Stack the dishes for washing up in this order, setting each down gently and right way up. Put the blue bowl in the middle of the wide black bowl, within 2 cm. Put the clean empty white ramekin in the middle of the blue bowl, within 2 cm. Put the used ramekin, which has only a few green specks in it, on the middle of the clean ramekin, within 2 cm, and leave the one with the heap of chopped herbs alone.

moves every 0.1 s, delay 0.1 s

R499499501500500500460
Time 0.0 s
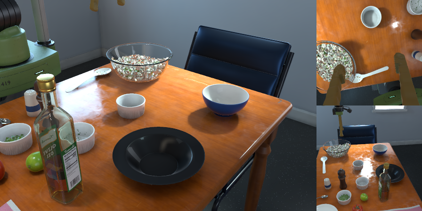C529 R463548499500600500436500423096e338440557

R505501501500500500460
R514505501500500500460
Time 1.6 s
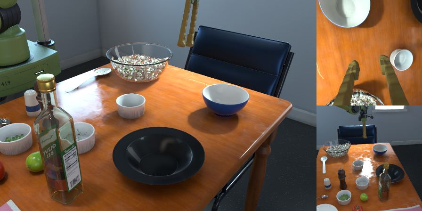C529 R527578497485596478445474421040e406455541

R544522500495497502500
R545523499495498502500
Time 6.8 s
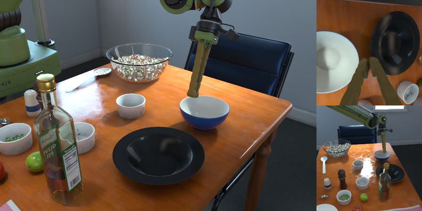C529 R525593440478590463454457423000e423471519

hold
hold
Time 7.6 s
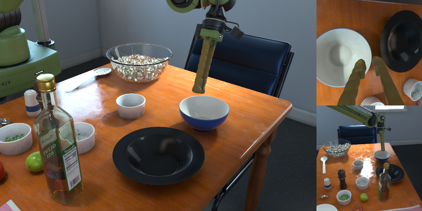C529 R531593450478590463453457423018e426472522

R530505544501500499500
R527507542502500499500
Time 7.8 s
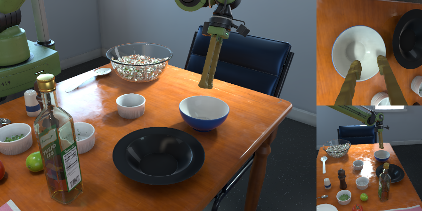C529 R538594459478591464453458422036e429474525

R524510537
R517512526
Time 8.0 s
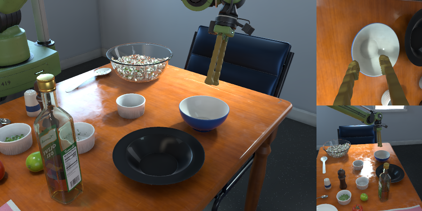C529 R544596468479591465453459422040e433476528

R509511515
R503506507
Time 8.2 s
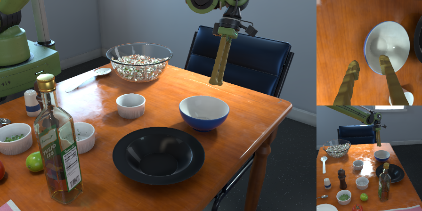C529 R547599473478591465453459422040e436479530

hold
hold
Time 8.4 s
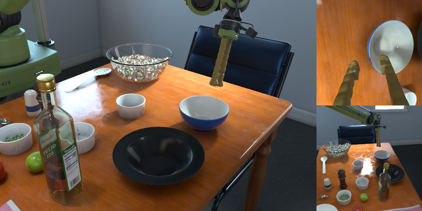C529 R548601474479591465453459422040e437480531

hold
hold
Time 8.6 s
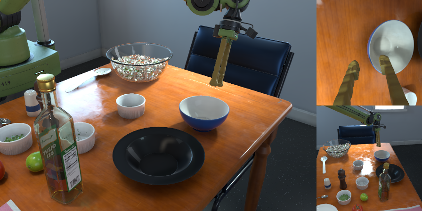C529 R548601474479591465453459422040e437480531

R497507497
R496517494
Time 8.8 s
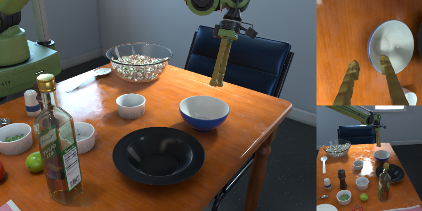C529 R548601474479591465453459422040e437480531

R495522492
R494521492500500500460
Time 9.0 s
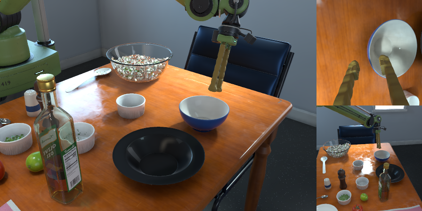C529 R547606472479591465453459422040e438481530

R495517493
R497512495
